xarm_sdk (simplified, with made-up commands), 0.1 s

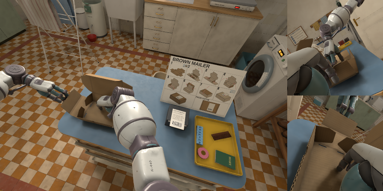R 787 -4 21, 0 0 -100, 25 97 0, 66, tips 21 -1 153, 21 116 155, 8 54 93. L 759 272 70, 2 -49 -87, -12 87 -48, 36, tips 21 -30 153, 30 -86 154, 6 -86 154. Base. Camera 443 -298 730, 60 14 -79, 28 -96 5
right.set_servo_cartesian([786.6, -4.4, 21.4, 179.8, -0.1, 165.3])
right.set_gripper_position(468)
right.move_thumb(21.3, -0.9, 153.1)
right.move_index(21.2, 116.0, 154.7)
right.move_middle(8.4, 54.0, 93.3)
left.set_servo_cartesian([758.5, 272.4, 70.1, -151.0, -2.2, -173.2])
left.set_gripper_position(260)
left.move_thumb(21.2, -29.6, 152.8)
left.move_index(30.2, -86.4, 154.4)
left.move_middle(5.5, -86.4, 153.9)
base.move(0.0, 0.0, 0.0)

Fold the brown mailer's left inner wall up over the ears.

right.set_servo_cartesian([784.4, -7.7, 4.3, 180.2, -0.3, 165.3])
right.set_gripper_position(360)
right.move_thumb(23.4, 0.4, 154.0)
right.move_index(22.5, 110.7, 155.5)
right.move_middle(8.4, 54.0, 93.4)
left.set_servo_cartesian([761.7, 244.2, 42.7, -147.8, -2.5, -173.3])
left.set_gripper_position(262)
left.move_thumb(21.4, -29.1, 152.8)
left.move_index(30.2, -86.5, 154.4)
left.move_middle(5.5, -86.5, 153.9)
base.move(-0.1, 0.1, 0.0)
